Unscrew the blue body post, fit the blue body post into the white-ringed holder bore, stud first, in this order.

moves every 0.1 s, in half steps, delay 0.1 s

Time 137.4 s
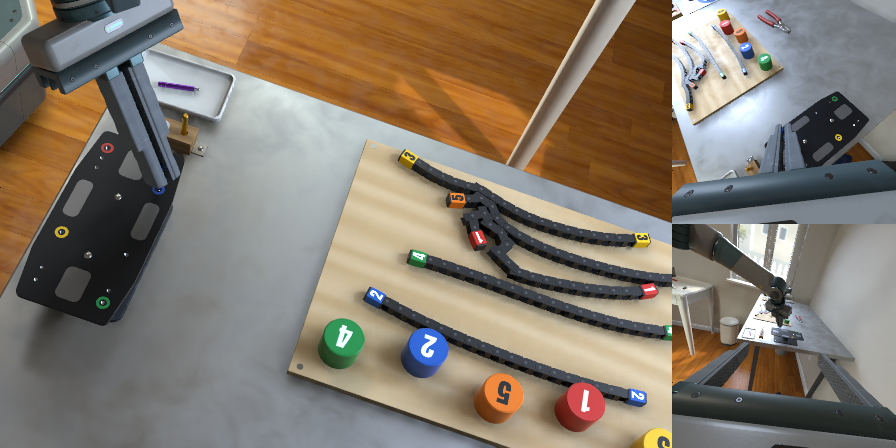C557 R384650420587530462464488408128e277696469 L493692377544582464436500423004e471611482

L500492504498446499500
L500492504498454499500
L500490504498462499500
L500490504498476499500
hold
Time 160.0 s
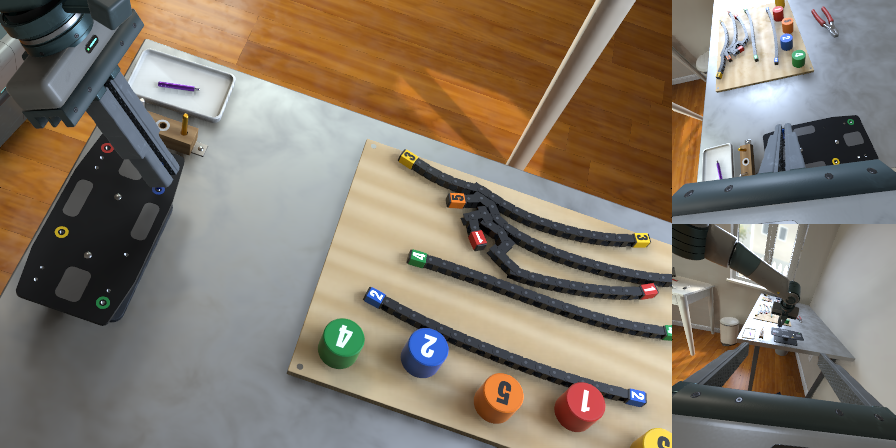C557 R384650420587530462464488408128e277696469 L493692378554582482468501405004e454612473

L499492502498520499500
L498496503500534500500
L498504503500544500500e558472532
L499504502500550500500
L496502502499554502500
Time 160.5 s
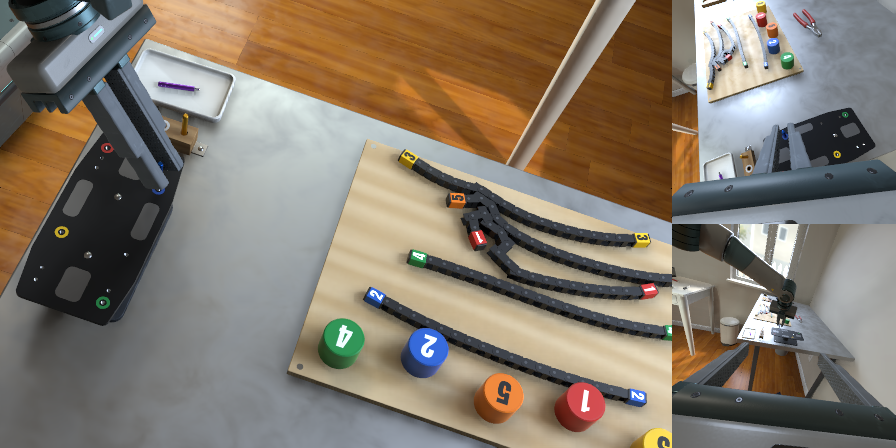C557 R384650420587530462464488408128e277696469 L493691377548582469445500416014e464607478

L496500502499554502500
L496498502499554502500
L494498501500554500500
L496500502502556501500
L496500502500556500500
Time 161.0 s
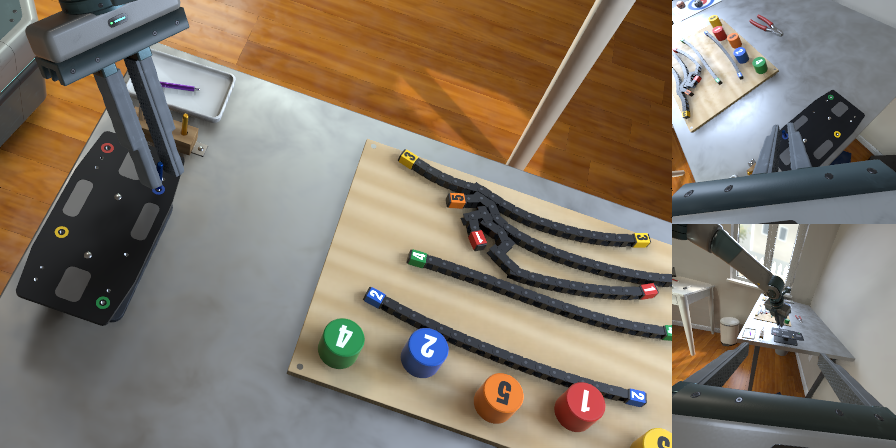C557 R384650420587530462464488408128e277696469 L492691377535582455421500439014e476604487

L497498501499556502500
L496498502499554502500
L496498502500554500500
L496498502500554500500
L497498501500554500500
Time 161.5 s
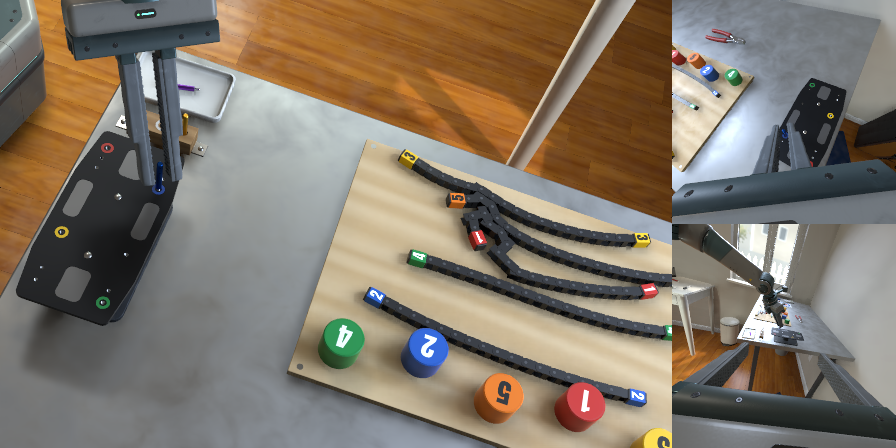C557 R384650420587530462464488408128e277696469 L492691377516582445404500472014e485606495

L494498501499556502500
L496498502499556502500
L496496502499556502500
L496498502498554499500
L494498501498556499500
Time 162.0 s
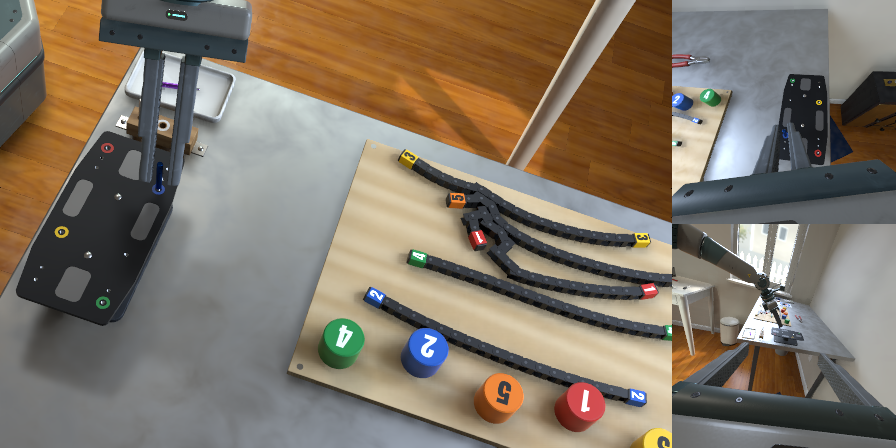C557 R384650420587530462464488408128e277696469 L492691377495582443400499508014e488615498

L493498503498554499500
L493498503500548500500
L495498504500538500485
L496498502500516500500
L496496502498494499500
